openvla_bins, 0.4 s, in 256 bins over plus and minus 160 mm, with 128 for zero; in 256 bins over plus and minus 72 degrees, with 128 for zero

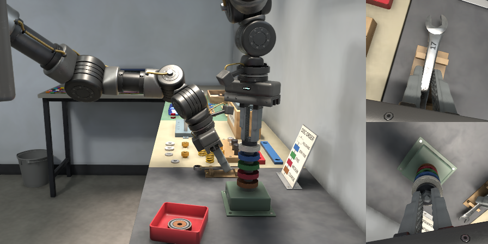R 147 29 828, 0 97 23, -79 -15 60, 14. L 118 122 1040, 49 84 22, 4 23 -97, 15. Base. Camera 384, 1 -97 -23

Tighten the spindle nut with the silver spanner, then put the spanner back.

128 127 128 127 162 136 0 128 128 128 128 128 128 1 128 128 128
